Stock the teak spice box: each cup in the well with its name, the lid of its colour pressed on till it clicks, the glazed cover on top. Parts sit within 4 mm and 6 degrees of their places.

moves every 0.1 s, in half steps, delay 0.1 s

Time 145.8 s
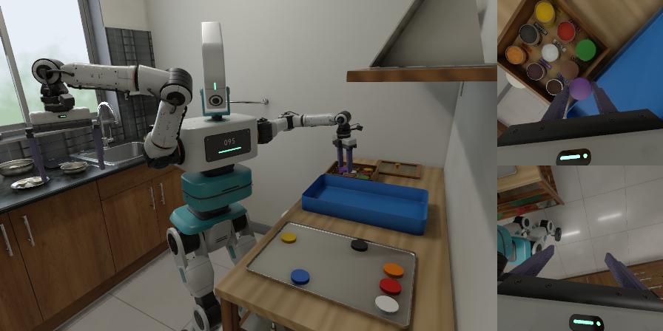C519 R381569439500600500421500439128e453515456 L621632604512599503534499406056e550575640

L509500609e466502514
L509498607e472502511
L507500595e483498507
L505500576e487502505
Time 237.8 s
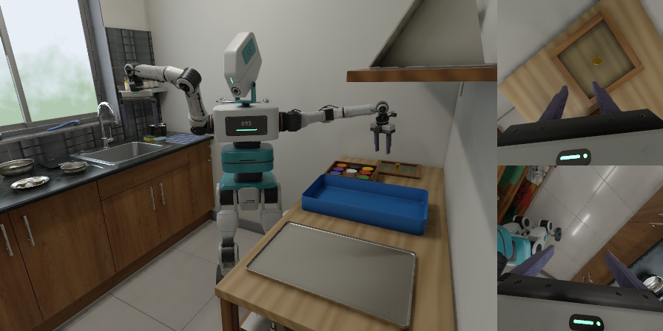C519 R371569603500600500400500498128e439515574 L697630664516598511553501415056e615574680

L578532483512474481500e541514440
L570528485510478485500
L555522487509482487500
L530512493
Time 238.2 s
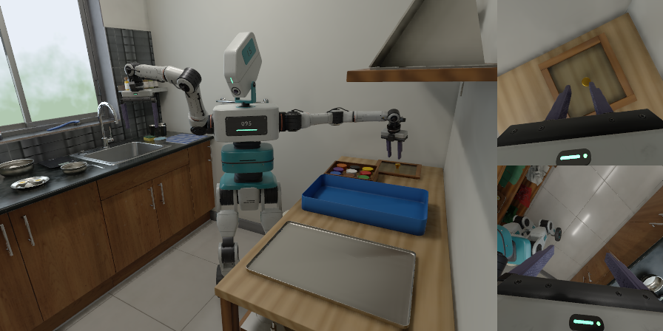C519 R371569603500600500400500498128e439515574 L715638661525594524570500428045e626576664

L510502498502498496500
hold
hold
hold
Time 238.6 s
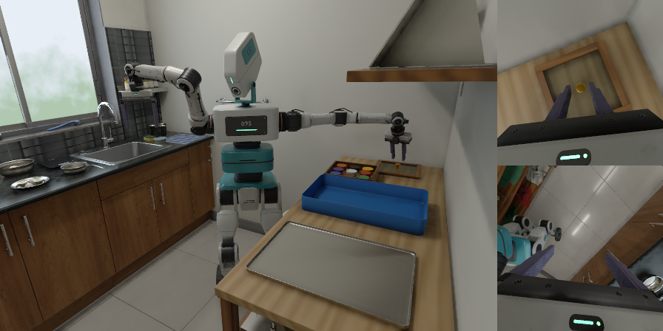C519 R371569603500600500400500498128e439515574 L717638660527593527571500430045e627576663

hold
L501502498
hold
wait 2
L500522500
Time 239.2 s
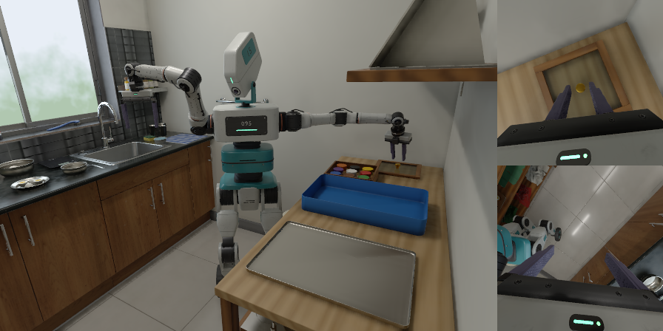C519 R371569603500600500400500498128e439515574 L717639660527593527571499430045e627576662

L500546500
L500550500
L500542500500500500474
L498526499
